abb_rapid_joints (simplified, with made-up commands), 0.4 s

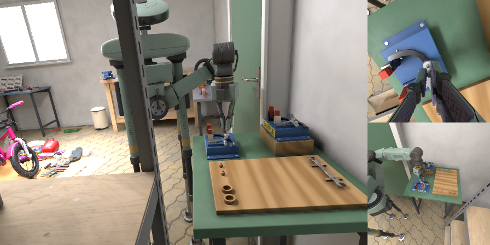R joints -116 109 66 124 61 98 -160, 460 264 915, 1 1 -100, 55 84 1, 6. Torso joints 543. Base. Camera 1189 61 1177, -95 7 -31, 10 99 -9
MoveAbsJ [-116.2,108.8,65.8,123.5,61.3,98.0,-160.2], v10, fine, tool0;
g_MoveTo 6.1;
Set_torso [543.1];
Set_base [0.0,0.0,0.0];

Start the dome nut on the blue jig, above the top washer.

MoveAbsJ [-116.8,108.5,66.4,124.1,61.5,97.7,-161.0], v20, fine, tool0;
g_MoveTo 0.0;
Set_base [-0.1,0.0,0.0];
